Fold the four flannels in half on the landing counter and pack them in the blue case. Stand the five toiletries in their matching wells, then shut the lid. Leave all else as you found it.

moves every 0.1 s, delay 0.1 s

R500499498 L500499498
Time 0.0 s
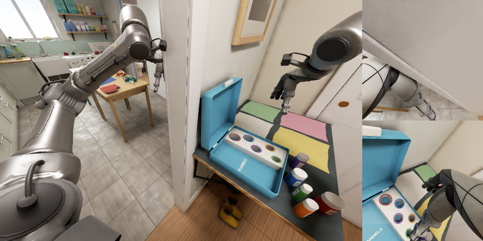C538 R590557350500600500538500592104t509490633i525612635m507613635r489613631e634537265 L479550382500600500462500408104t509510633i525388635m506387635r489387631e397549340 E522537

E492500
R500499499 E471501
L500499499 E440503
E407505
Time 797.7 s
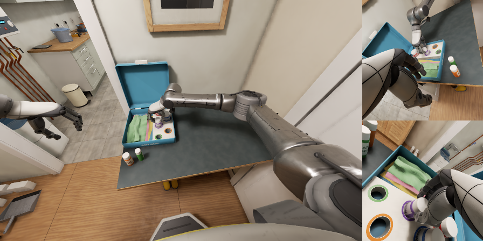C547 R461637381500599510400500500030t514525634i526571635m507573635r489547560e565576341 L393588318500600500429500429048t513481634i525417635m507417635r489417631e346524220 E488546

Rt502522494
Rt502522494
Rt502522494
Rt501512498i499495499m500493498
Rt500501500i500500501m500499500
Rt500499500i500501500m500501500
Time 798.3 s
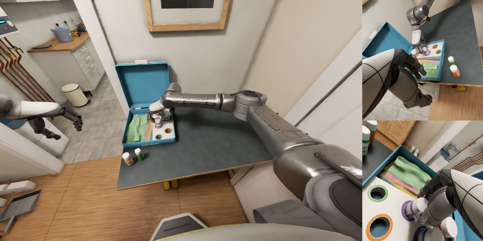C547 R461637380500599510400500500031t514525634i525571636m507573635r489547560e565576340 L393588318500600500429500429048t513481634i525417635m507417635r489417631e346524220 E488546

hold
R502500500t500500499i500501499m500501499
Ri500501500m500501500
Rt499496500i500506500m500505500
Rt499493500i500512500m500509500r500498505
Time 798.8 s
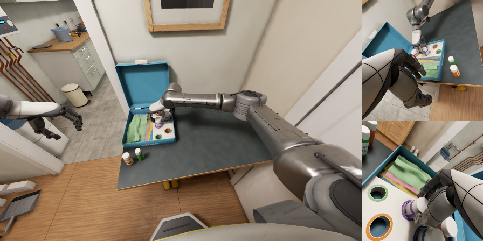C547 R461637380500599510400500500035t514523634i526573635m507575635r489547560e565576340 L393588318500600500429500429048t513481634i525417635m507417635r489417631e346524220 E488546

Rt499492500i500511500m500510500
Rt499496500r500499506
Rt500499500r500499506
Rr500499505
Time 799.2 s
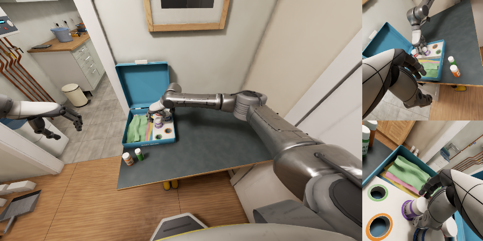C547 R461637381500599510400500500054t513515634i526585635m507585635r489545565e565576340 L393588318500600500429500429048t513481634i525417635m507417635r489417631e346524220 E488546

Rt500501500r500499504
hold
hold
R501491498
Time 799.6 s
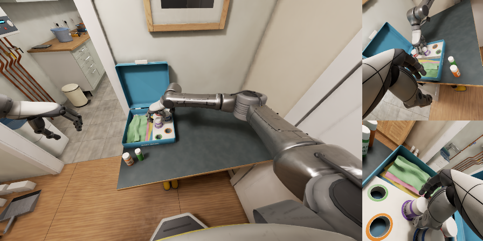C547 R461637380500599510400500500054t513516634i526586635m507586635r489544571e565576340 L393588318500600500429500429048t513481634i525417635m507417635r489417631e346524220 E488546

R501482498
R500476497
R499475494500501500500
R495479485500506500500
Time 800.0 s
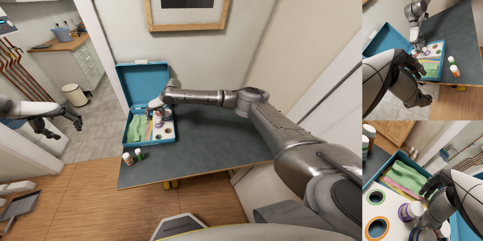C547 R461629380500599511400500500054t513516634i526586635m507586635r489544571e566573341 L393588318500600500429500429048t513481634i525417635m507417635r489417631e346524220 E488546

R489485474500510500500
R483490463500512500500
R478493455500512500500
R478496453500512500500
